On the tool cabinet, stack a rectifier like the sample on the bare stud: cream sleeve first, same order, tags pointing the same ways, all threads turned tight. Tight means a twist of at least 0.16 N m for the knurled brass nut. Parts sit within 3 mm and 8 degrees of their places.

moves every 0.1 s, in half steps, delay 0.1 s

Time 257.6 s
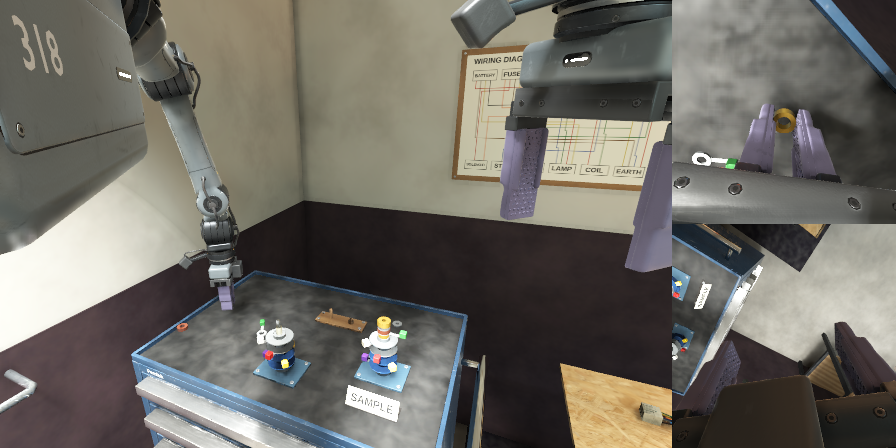C519 R543529310500600500530500405094e524408253 L428630453500600500492500600021e416487439

L571450414
L573450415
L571450414498502499500
L571450412
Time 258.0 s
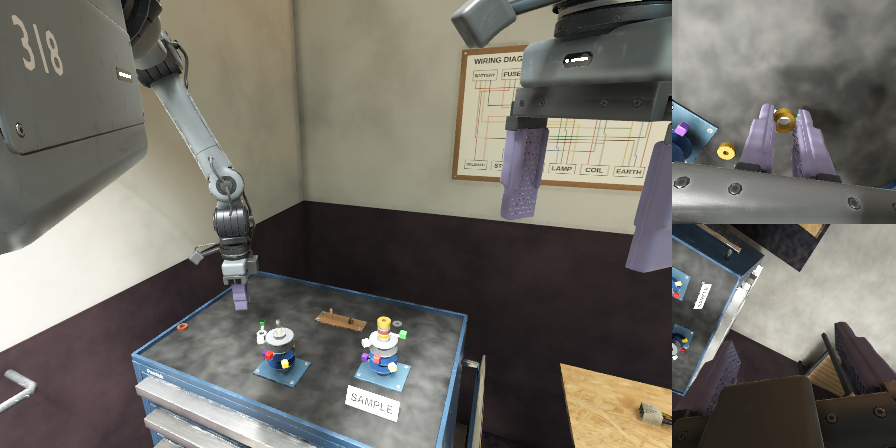C519 R543529310500600500530500405094e524408253 L444619435500600501493499600021e412480439

L569452411499502502500
L571454414
L564464422500502500500
L556480432
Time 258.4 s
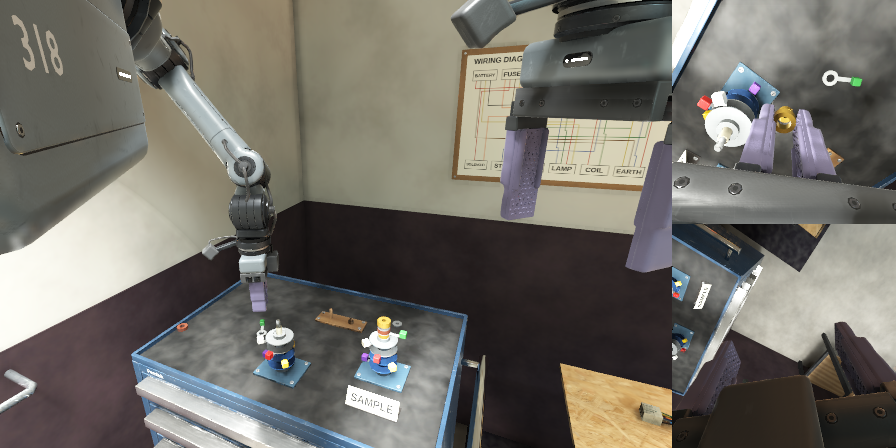C519 R543528310500600500530500405094e524408253 L459608415500600500495500600021e415482440

L540496448
L525508470
L511510487
hold
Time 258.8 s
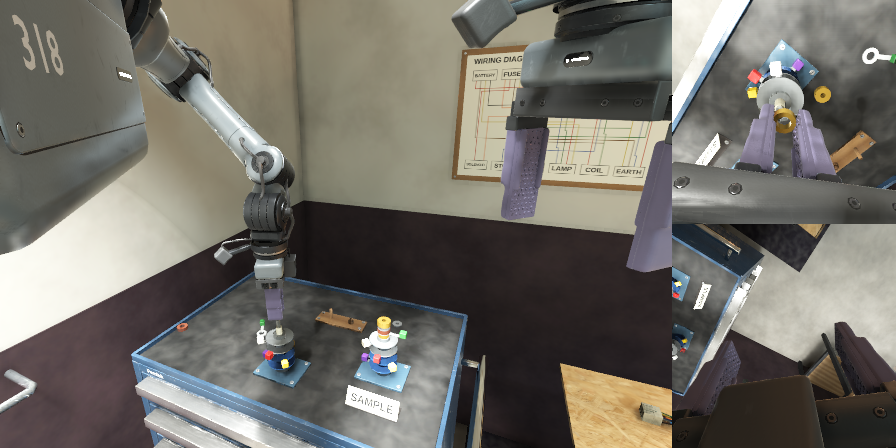C519 R543528310500600500530500405094e524408253 L469606404500600500495500600021e424488441

hold
hold
hold
L498510499499500489500
L498518499499500477500
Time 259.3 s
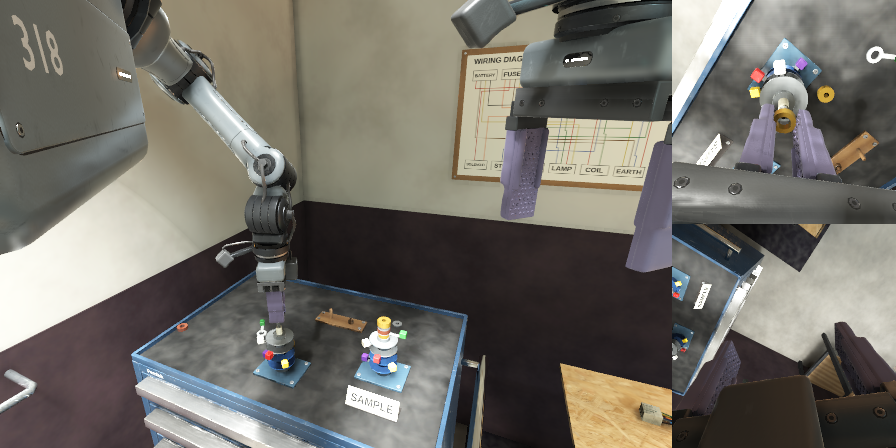C519 R543528310500600500530500405094e524408253 L469606403500600500495500600021e424489441

L494518498500498475500
L498516499501496477500
L497514501503488486500
L497512501502480494500
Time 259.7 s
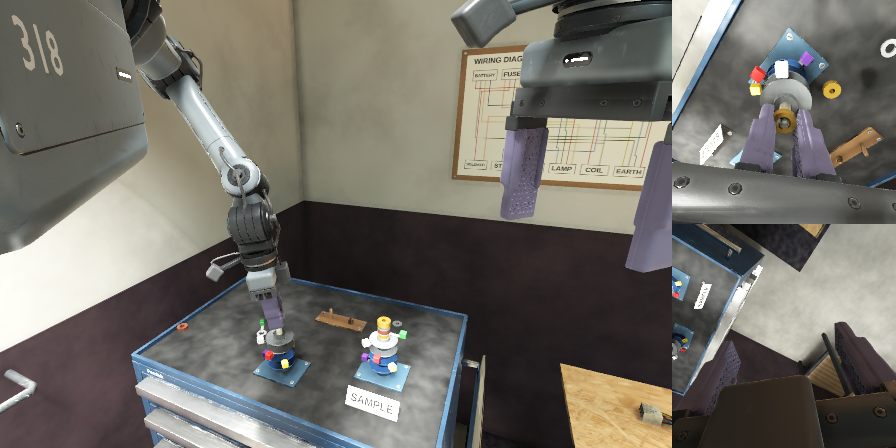C519 R543528310500600500530500405094e524408253 L469610403517599501494501600021e418486440

L502506501500472500500
L506502502500466500500
L509502503500464500500
L508502503499464502500
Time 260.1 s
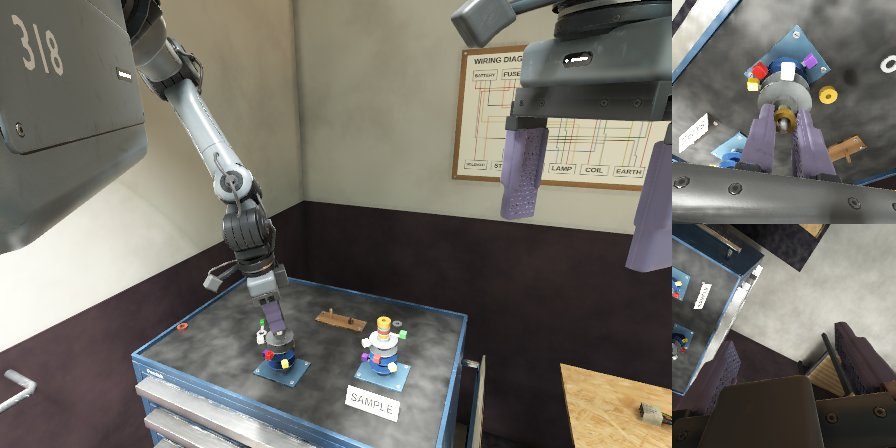C519 R543528310500600500530500405094e524408253 L469612403519598505474500596021e419488440

L508500503498464506500e524508504
L508502503494468513500
L504504501487476519500
L500506500487484521500
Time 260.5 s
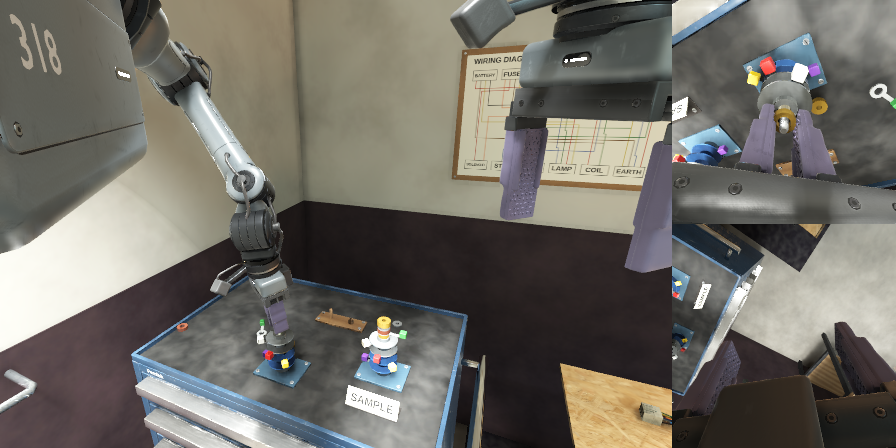C519 R543529310500600500530500405094e524408253 L469612403510599506449500586021e424490441

L500504500492492512500
hold
hold
hold
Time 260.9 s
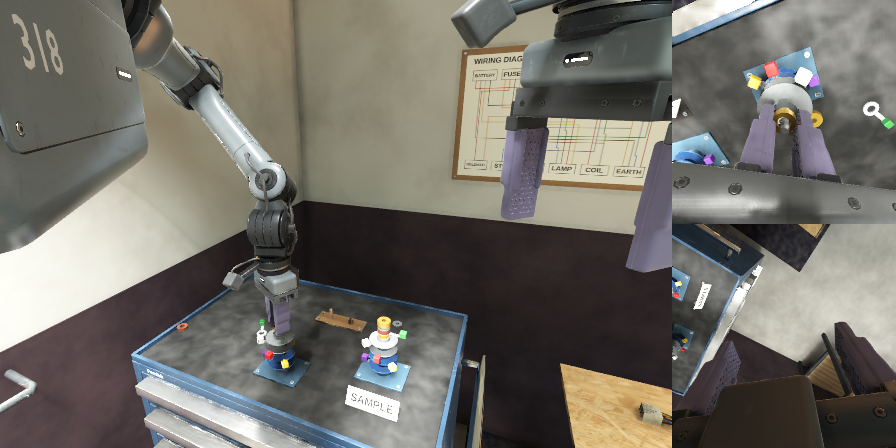C519 R543529310500600500530500405094e524408253 L469613403500600500443500582021e428491441

L497508501
L497518501
L498514499
hold
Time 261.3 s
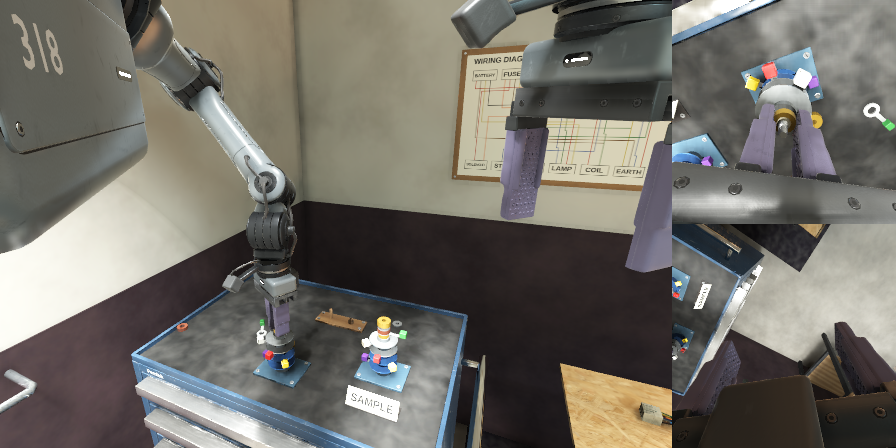C519 R543529310500600500530500405094e524408253 L469615404501600500443500582021e428492441

hold
L501500498499500502510
hold
L502500501500500500500
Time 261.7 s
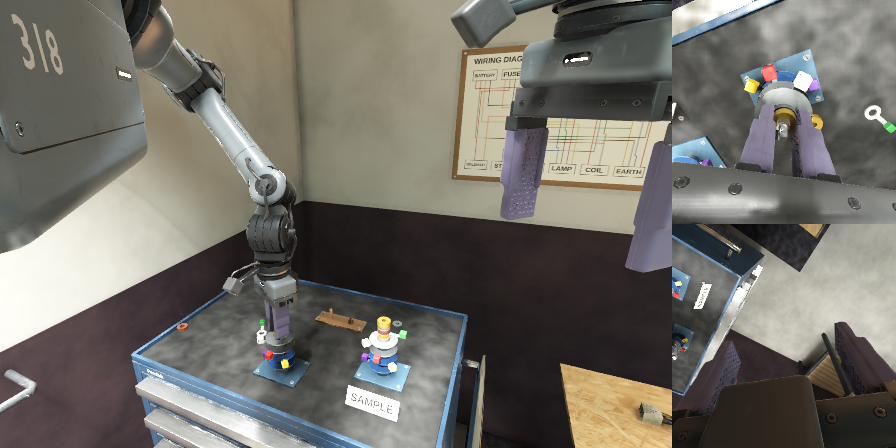C519 R543528310500600500530500405094e524408253 L469615403500600500443500582021e429493441

L499500502
hold
hold
L500488500
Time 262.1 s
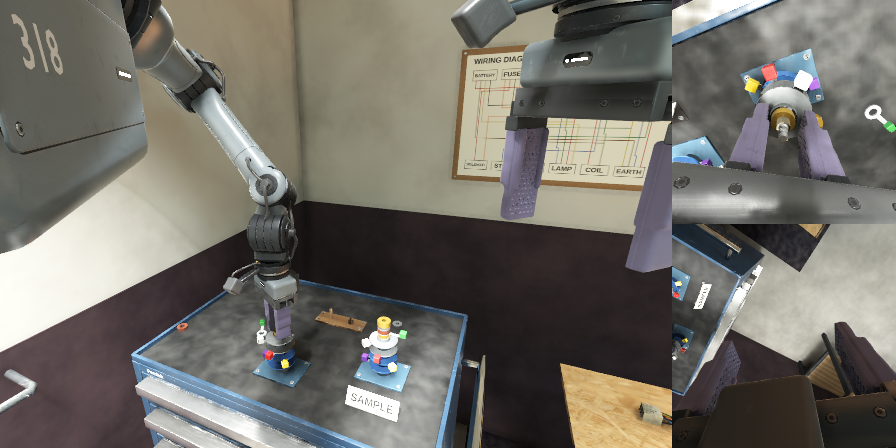C519 R543528310500600500530500405094e524408253 L469615403500600500443500582031e429493441

L499464502
L497450509500494500500
L490448524500486500500
L480466542500474500500
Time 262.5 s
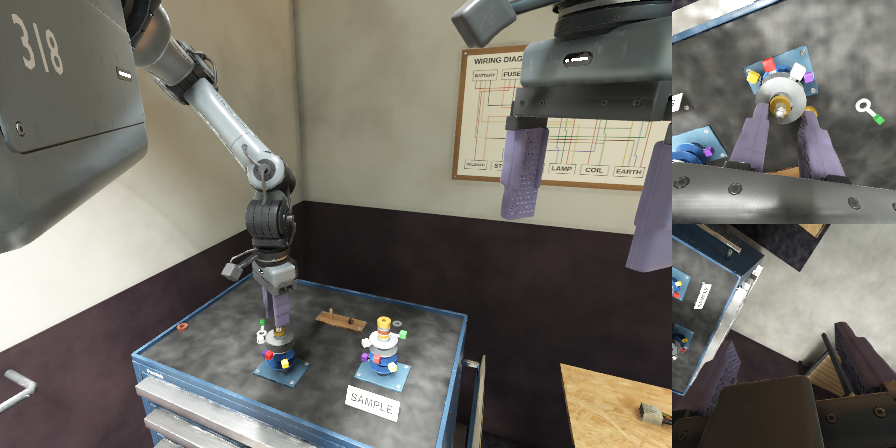C519 R543528310500600500530500405094e524408253 L468607405500600500440500580031e425489441

L470498564500460500500
L463534578500450500500
L461562586500446500500
L458576589500446500500
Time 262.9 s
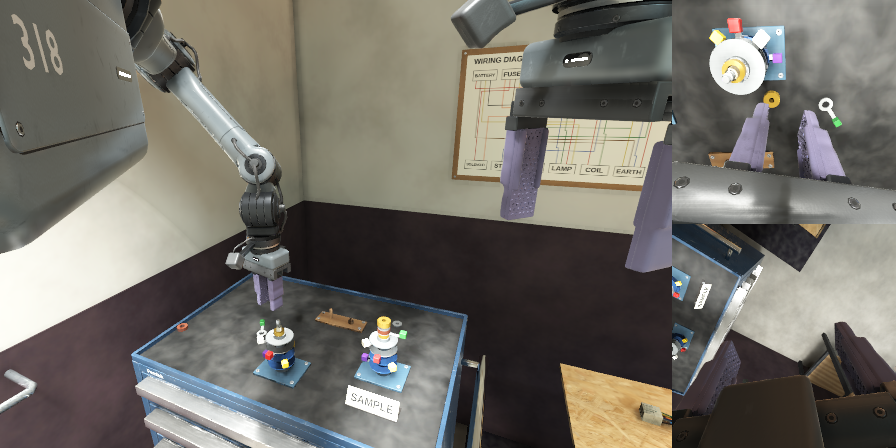C519 R543529310500600500530500405094e524408253 L462610420500600500418500557031e417483440

L460580590500446500500
L463572580500450500500
L469562568501458498500
L477546551503468499500
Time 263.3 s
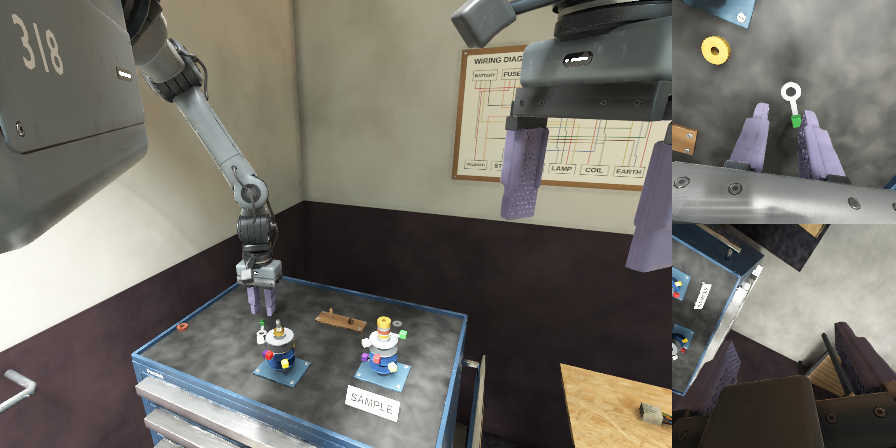C519 R543528310500600500530500405094e524408253 L453626438500600500402500521031e420488440

L485530533502480501500
L492516518500490500500
L497506508500496500500
hold
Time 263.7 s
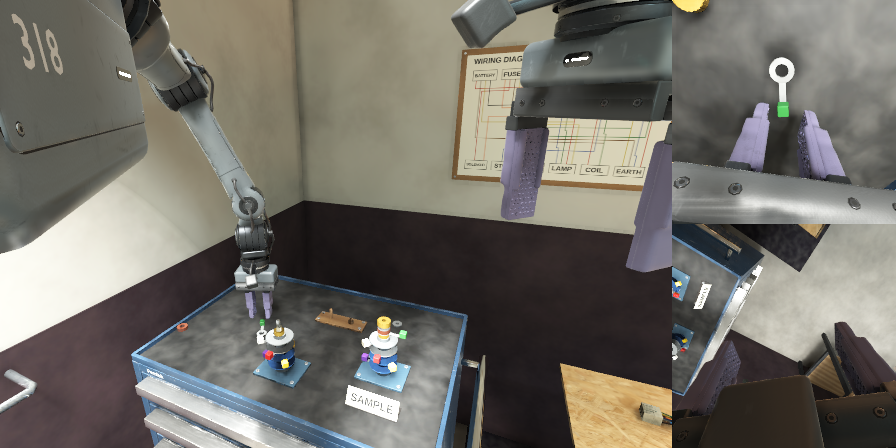C519 R543528310500600500530500405094e524408253 L450632445500600500400500508031e423492440

hold
L503514499500500500494
L503530499e523520499
L501530498
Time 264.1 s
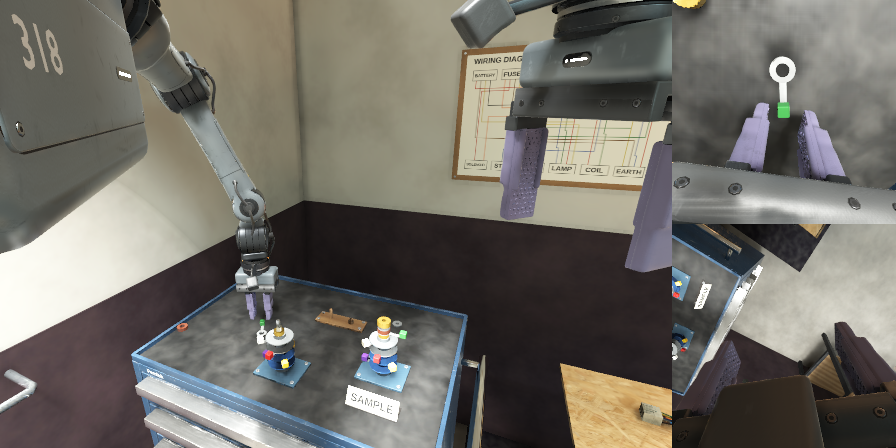C519 R543529310500600500530500405094e524408253 L450635445500600500400500507031e424493440

L502520501
L498512499
L500504500
hold
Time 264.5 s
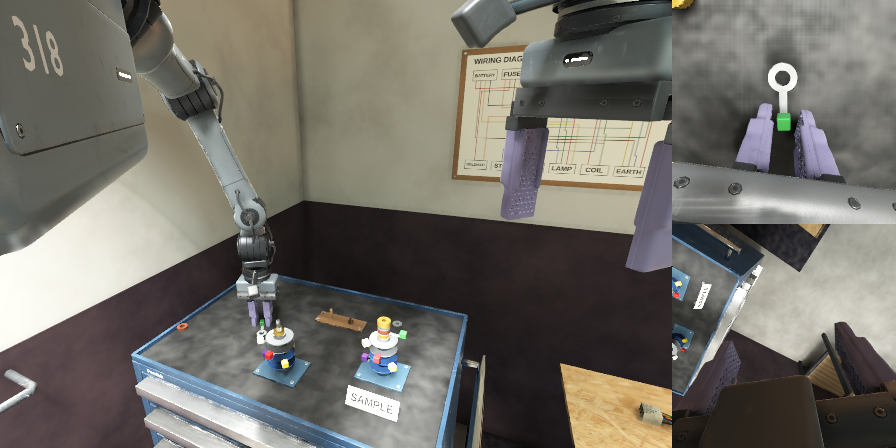C519 R543528310500600500530500405094e524408253 L450639445500600500400500507025e427497440

hold
hold
hold
L500500500500500500476
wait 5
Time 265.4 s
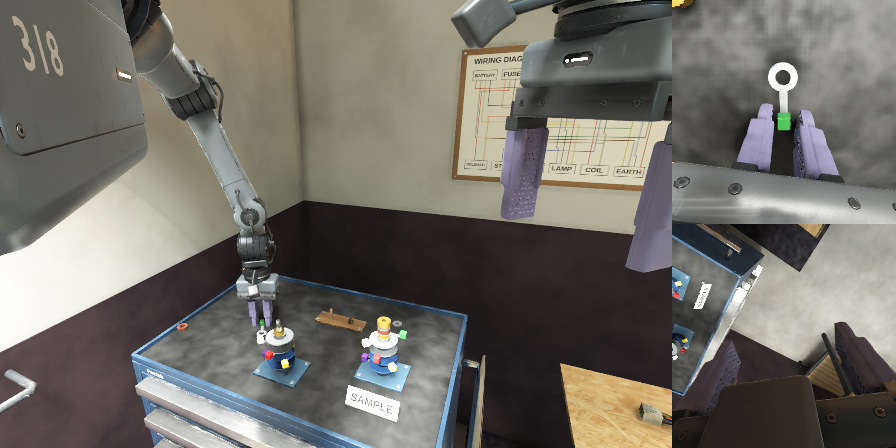C519 R543528310500600500530500405094e524408253 L450639445500600500400500507016e427497440

hold
hold
L501490496500502500500
L505472491500508500500
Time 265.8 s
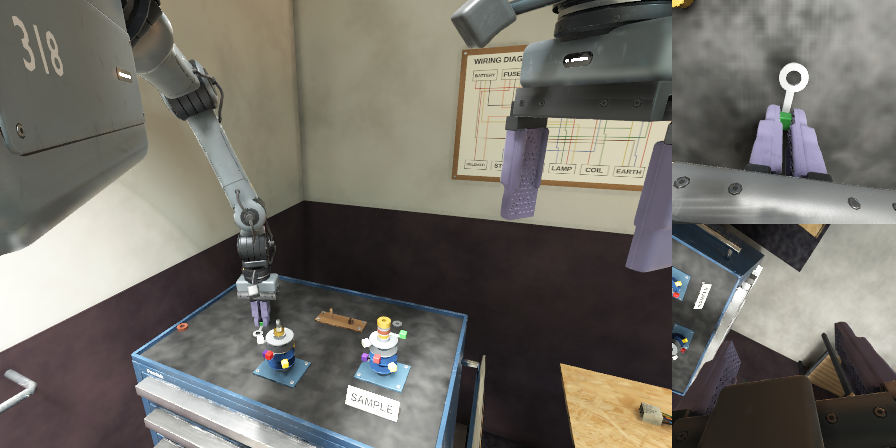C519 R543528310500600500530500405094e524408253 L450639445500600500400500507011e427497440

L515456480500522500500
L531442458500544500500
L544436439500560500500
L551432428500570500500
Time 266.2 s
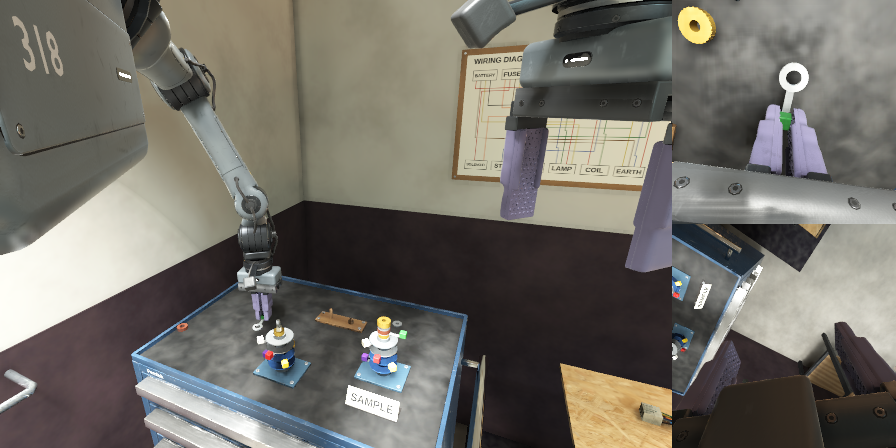C519 R543529310500600500530500405094e524408253 L454629439500600500403500526011e423491440

L554434425499574502500
L555434423499574502500
L554436425500574500500
L552442427500574500500
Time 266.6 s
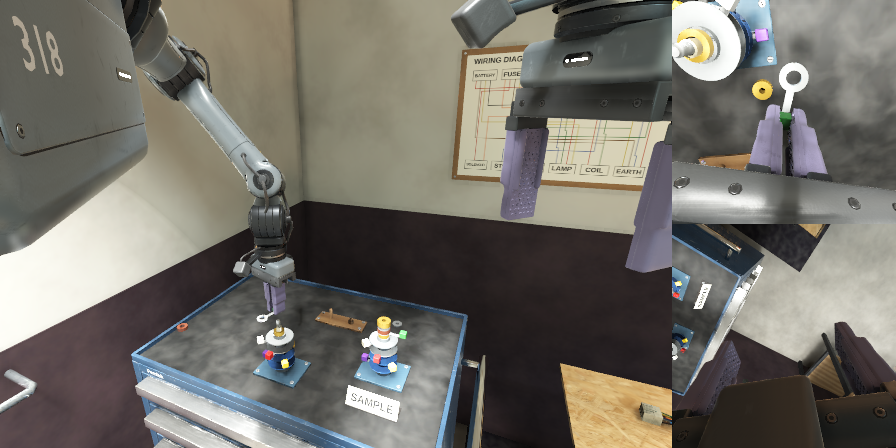C519 R543528310500600500530500405094e524408253 L466614423500600500431500573011e421487441

L549456430499568502500
L544476439499558502500e549518504
L532496456498544499500e544514502
L519510475498526499500
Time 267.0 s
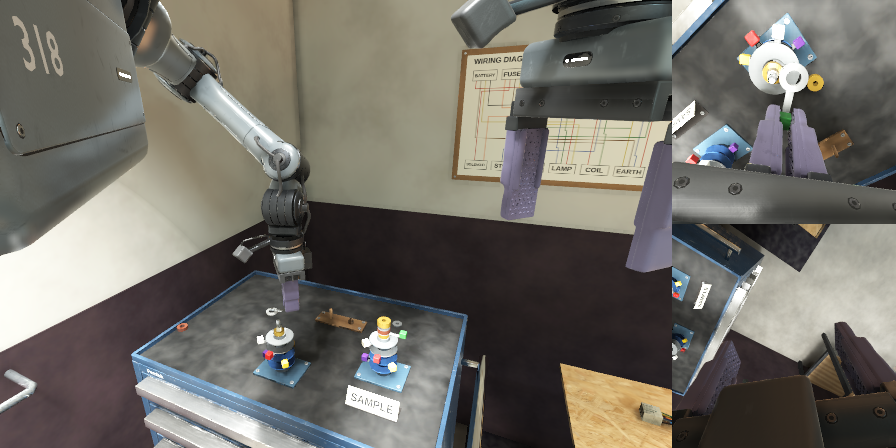C519 R543529310500600500530500405094e524408253 L476605408500600500476499597011e428489441

L508512488500512500500
hold
hold
hold
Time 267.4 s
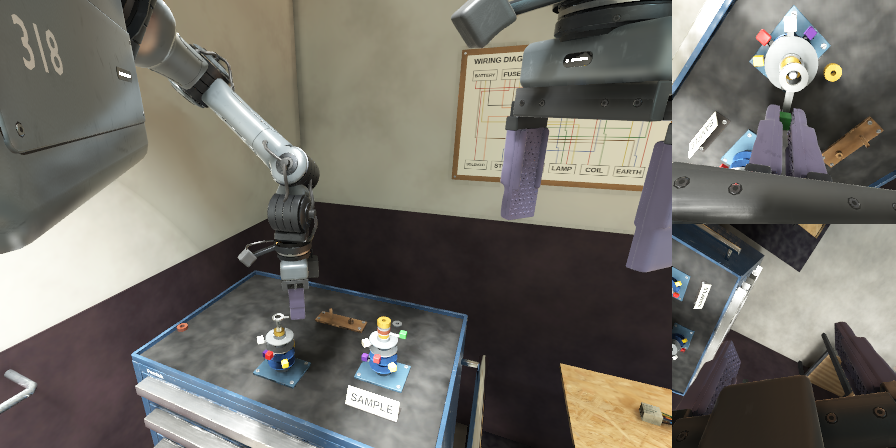C519 R543528310500600500530500405094e524408253 L479606404500600500489500599011e433491441

hold
L498504499502500488500
L497508497501500477500
L494510498502502475500
L498510499503504478500
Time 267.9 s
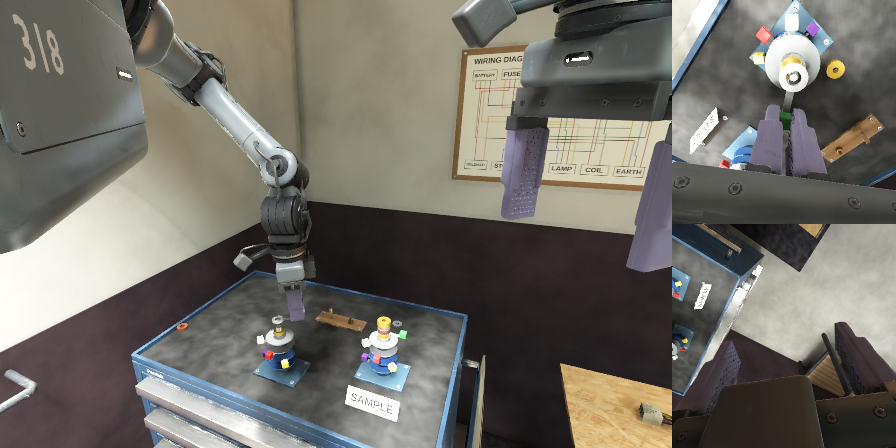C519 R543529310500600500530500405094e524408253 L479607404508600501489500599011e428489441

L499510497501512485500
L498510493500520494500
L503506491501528498500
L506502487500534500500
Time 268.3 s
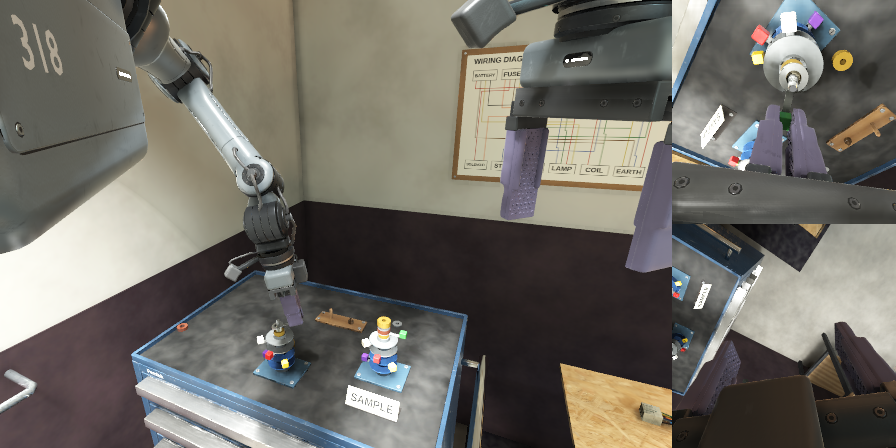C519 R543528310500600500530500405094e524408253 L478610403519598500498500600011e423488441

L509502486500536500500
L507502485499536502500
L504504487502534507500
L504508489504530512500
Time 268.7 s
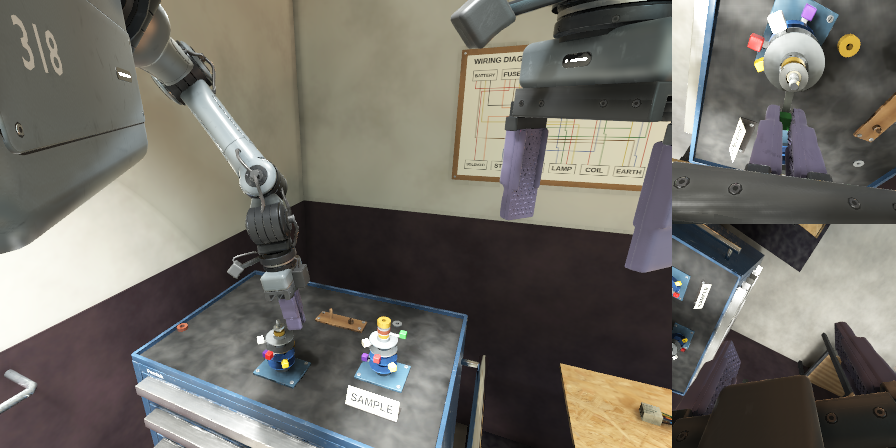C519 R543529310500600500530500405094e524408253 L479610401517598496525500597011e425489441

L501514492506524519500
L497518495510516522500
L497512497508508515500
hold
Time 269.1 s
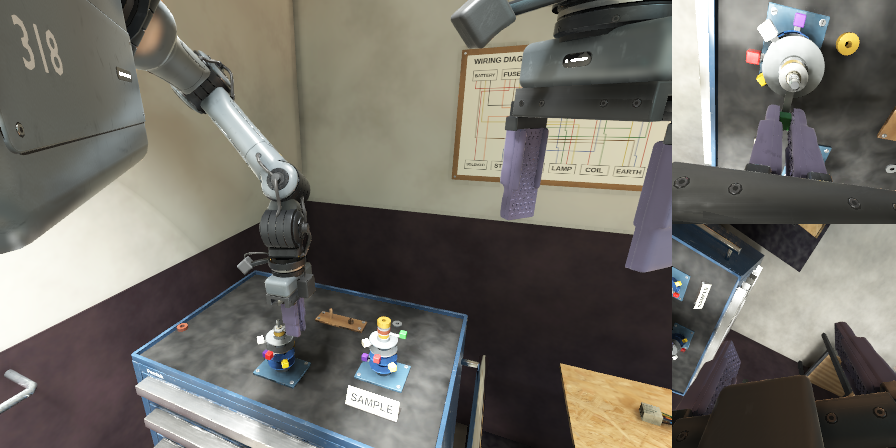C519 R543528310500600500530500405094e524408253 L478613399503600499542500591011e435494441

hold
hold
L502500501500500500528
hold
L500500500
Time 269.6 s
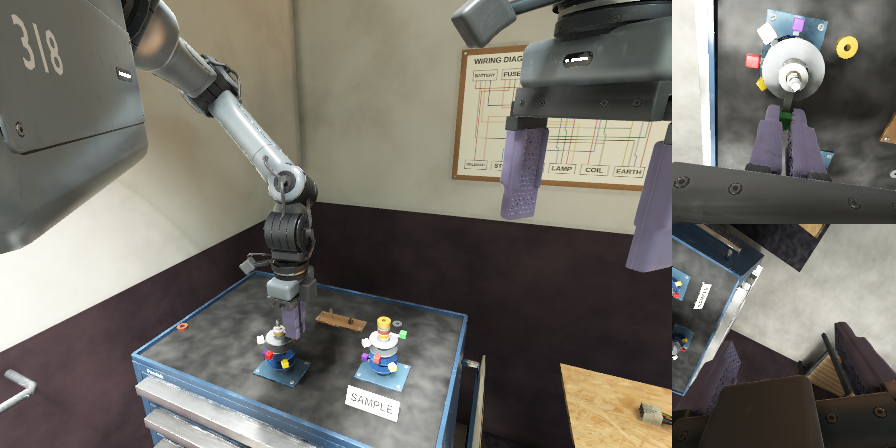C519 R543528310500600500530500405094e524408253 L478613399500600500543500590011e437495441

hold
hold
hold
L498496499
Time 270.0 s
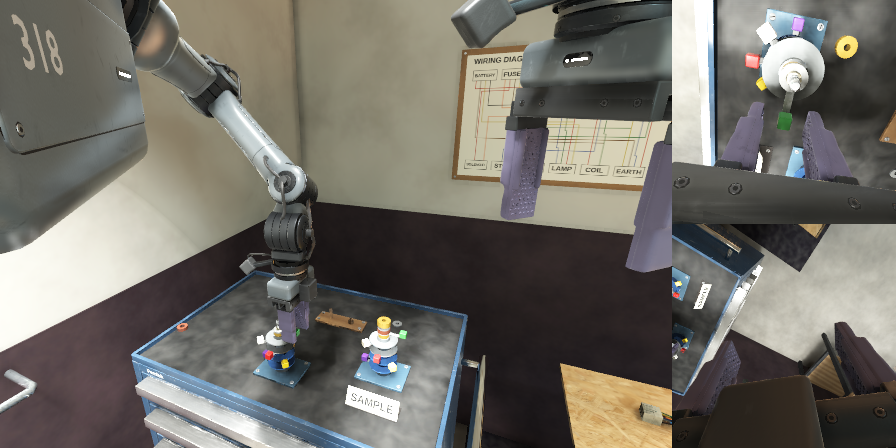C519 R543528310500600500530500405094e524408253 L478613399500600500543500590039e437495441

L492482504
L481466513
L450466530
L420480543
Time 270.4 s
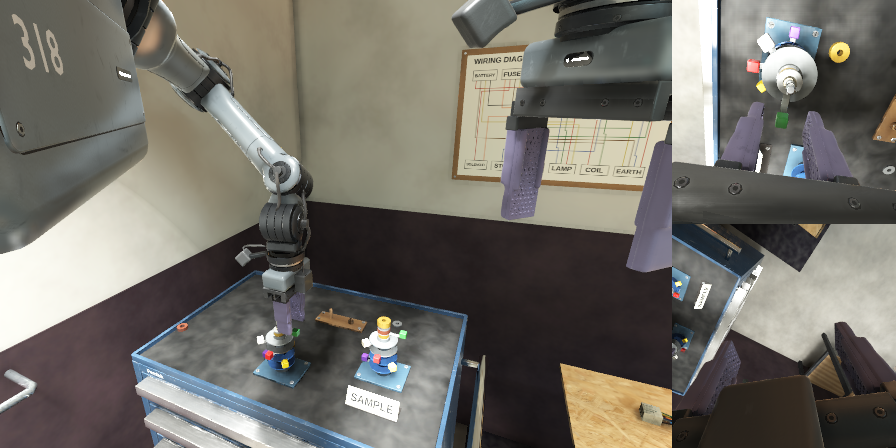C519 R543528310500600500530500405094e524408253 L475608401501600500543500590039e433493441

L401504551
L399524557
L399536557
L399540557
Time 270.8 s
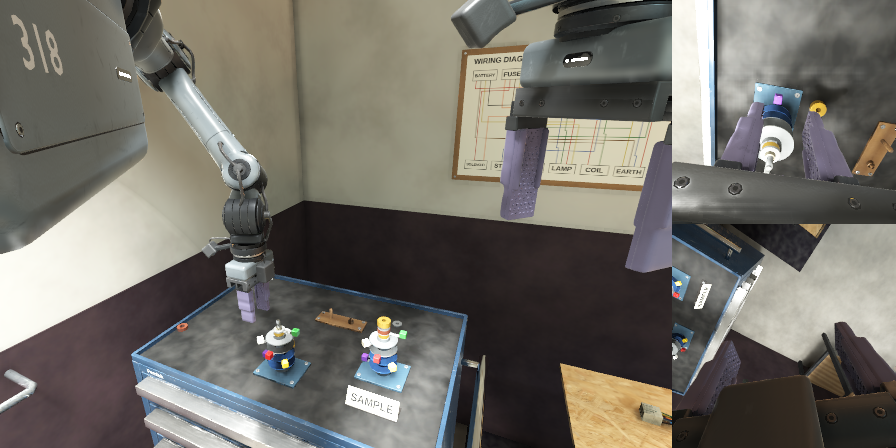C519 R543529310500600500530500405094e524408253 L454610412500600500543500590039e415482440

L397542556
L397542556
L399542555
L399542555
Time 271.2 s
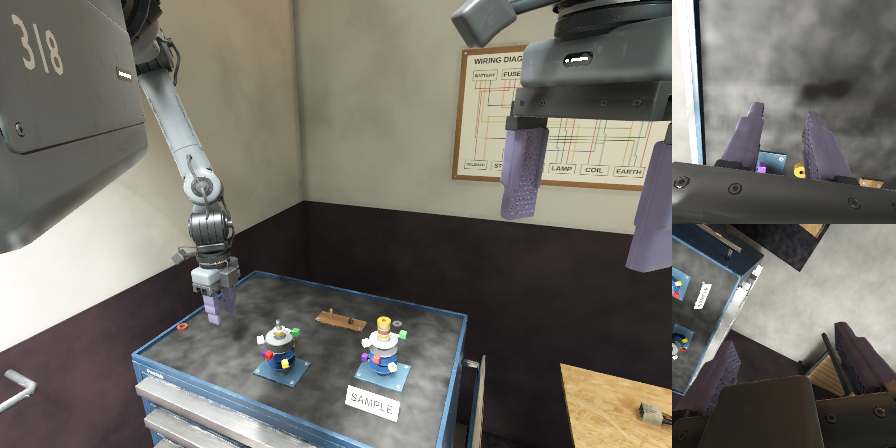C519 R543528310500600500530500405094e524408253 L431620425500600500543500590039e409478438

L401542556
L405540553
L418534544
L433526537
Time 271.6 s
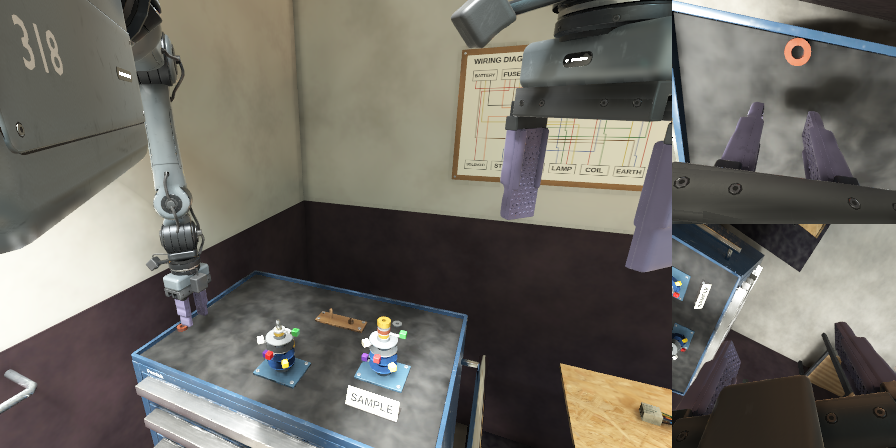C519 R543528310500600500530500405094e524408253 L409629437500600500543500590039e411482438

L456518525
L474512515
L489506507
hold
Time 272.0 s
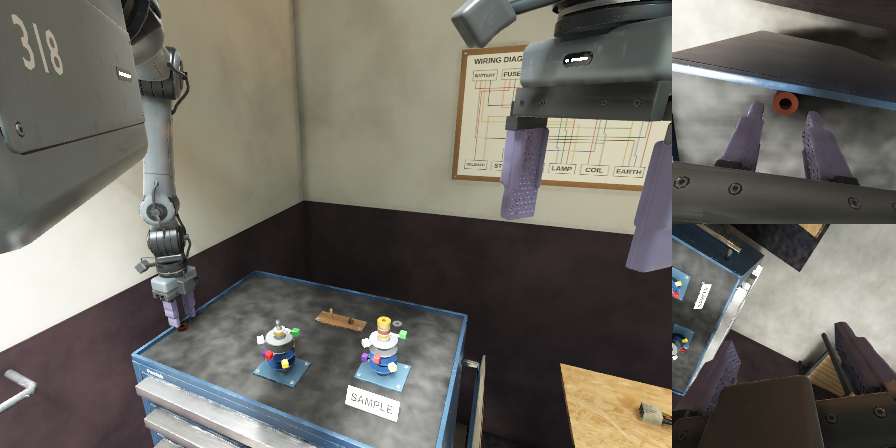C519 R543528310500600500530500405094e524408253 L401633442501600500543500590039e413488438

hold
hold
L502516501500500500496
L502530501e509530497
L501530496e506528496
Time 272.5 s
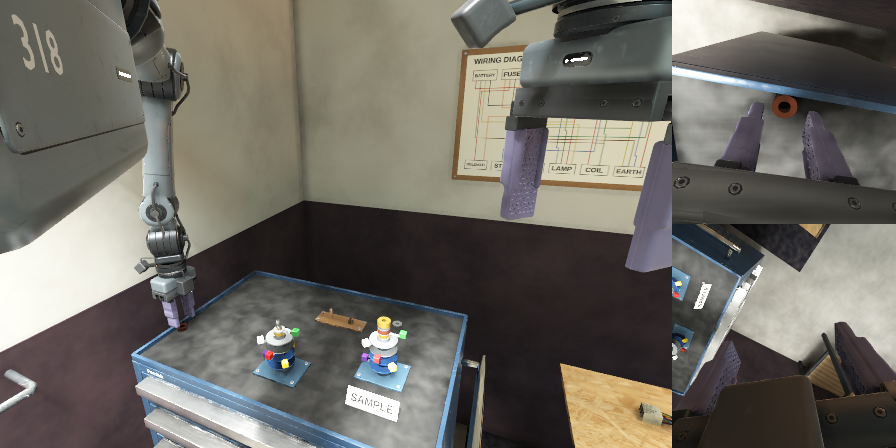C519 R543529310500600500530500405094e524408253 L401634442500600500543500590039e414490438

L496522499e503522497
hold
L503504499
hold
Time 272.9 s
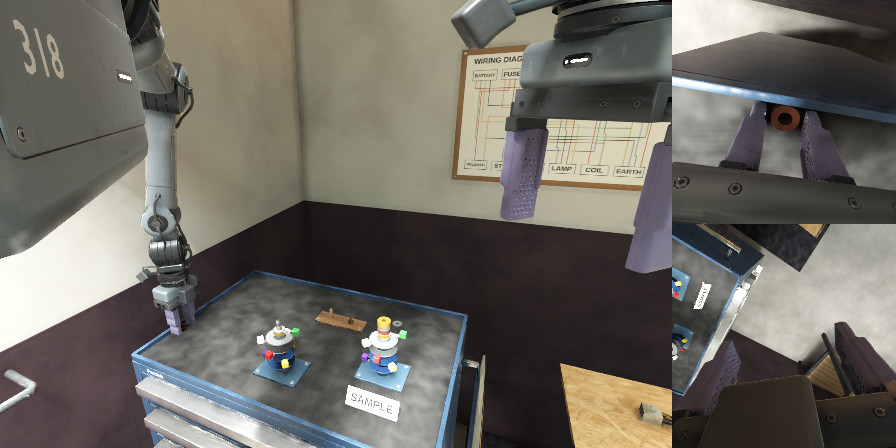C519 R543529310500600500530500405094e524409253 L401639442500600500543500590035e415495438

L500500500
hold
hold
hold
L500500500500500500465
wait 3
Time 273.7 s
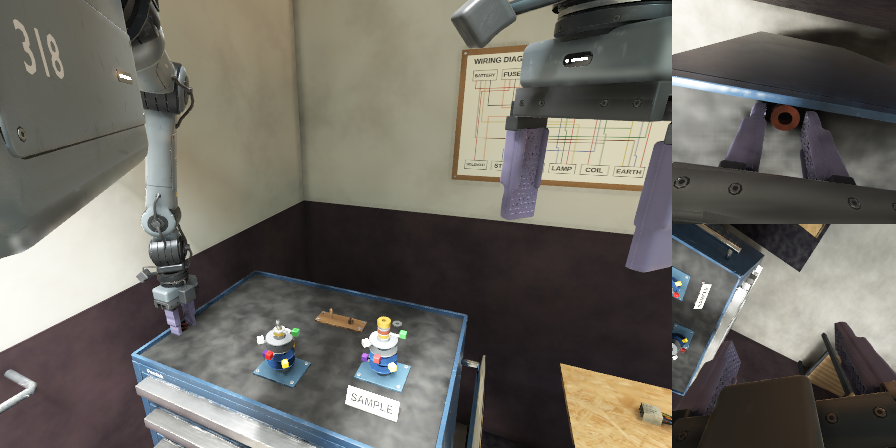C519 R543528310500600500530500405094e524409253 L401639442500600500543500590035e415495438

hold
hold
L503496499
L510478495
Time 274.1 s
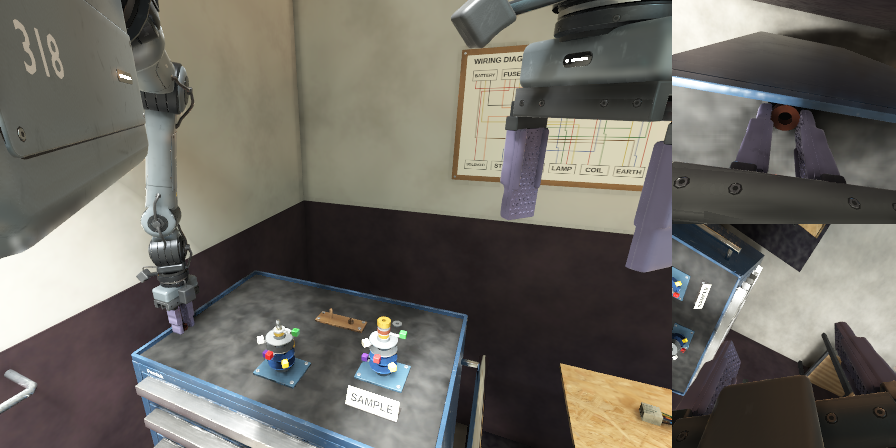C519 R543528310500600500530500405094e524409253 L401639442500600500543500590025e415495438

L523460489
L551450473
L581448453
L601450443499502502500
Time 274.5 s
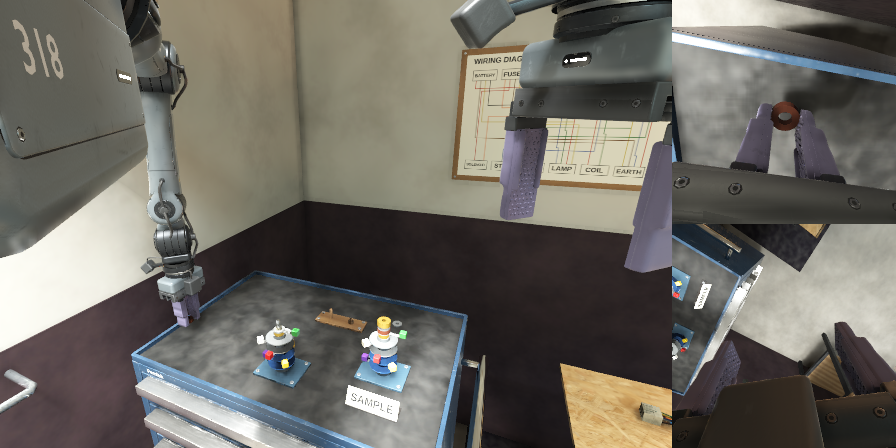C519 R543529310500600500530500405094e524409253 L409630437500600500543500590025e412486438

L604452440
L606454440500502500500
L604456440
L604454440
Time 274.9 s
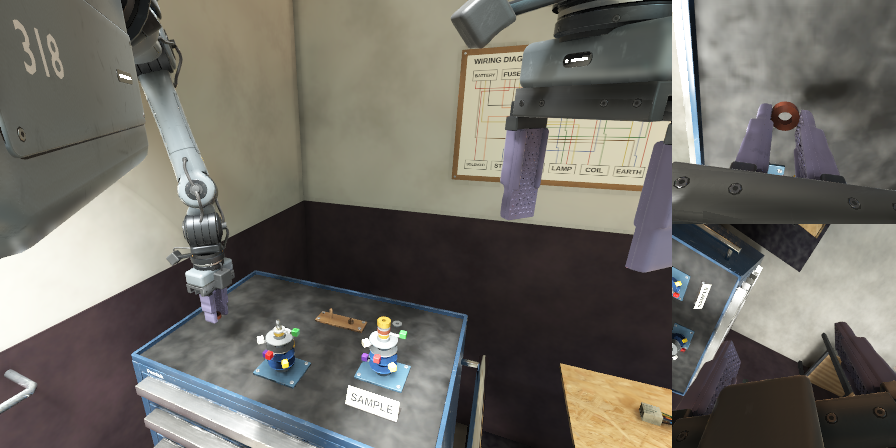C519 R543529310500600500530500405094e524409253 L432619424500600500544500590025e410478438

L606454440498502499500
L606456440
L601458443500502500500
L590466450
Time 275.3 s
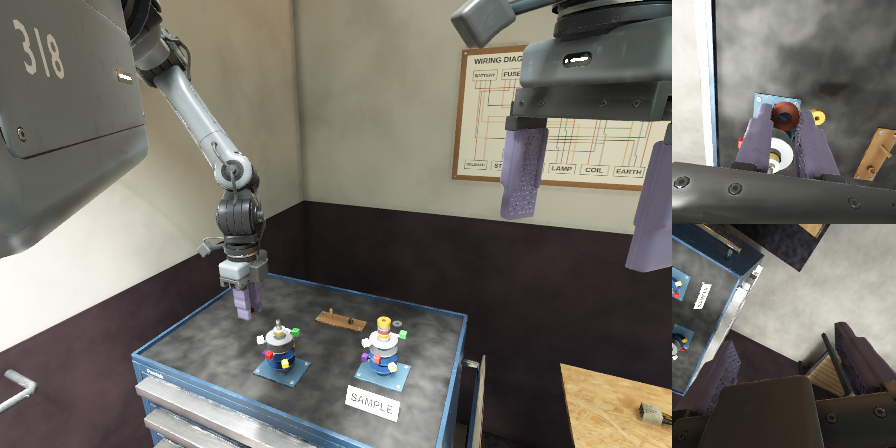C519 R543529310500600500530500405094e524409253 L456609411500600500545500589025e413481439

L573480459
L547498471
L526512485
L510510495
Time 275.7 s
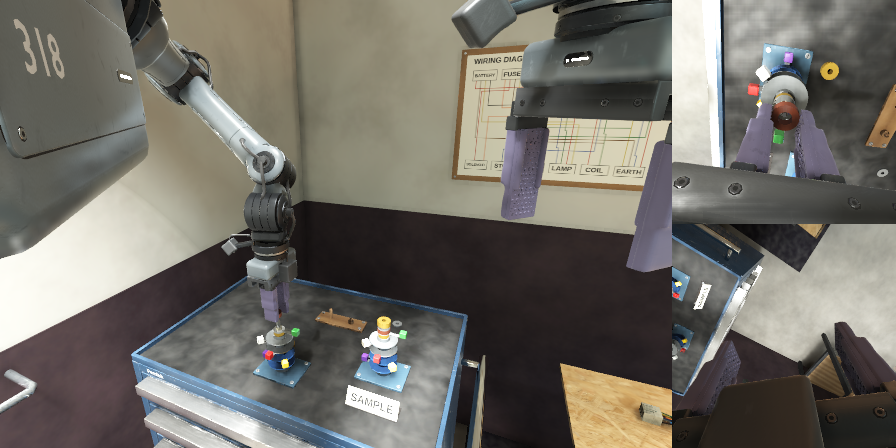C519 R543528310500600500530500405094e524409253 L469606403500600500546500589025e423489441

hold
hold
L498508499494502492500
L498516499490500484500
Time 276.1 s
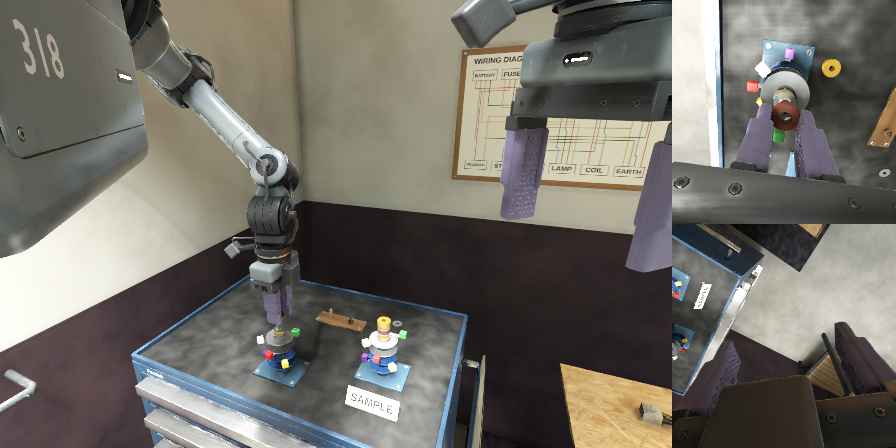C519 R543528310500600500530500405094e524409253 L470607402501600499546500589025e424491441

L496518501491494482500
L497518501493486483500
L497514503496478488500
L499510502499472496500
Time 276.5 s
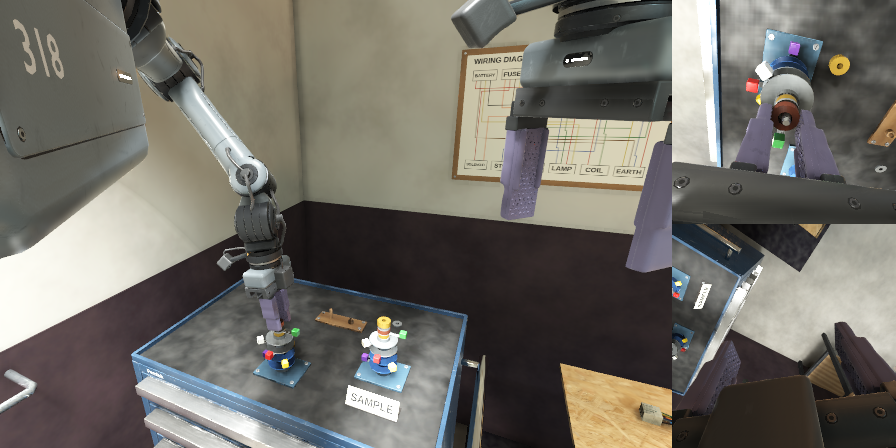C519 R543529310500600500530500405094e524409253 L470611403513599494539500592025e419487440

L504506501500466500500
L506502500500464500500
L509502499500462500500
L507500498499464502500
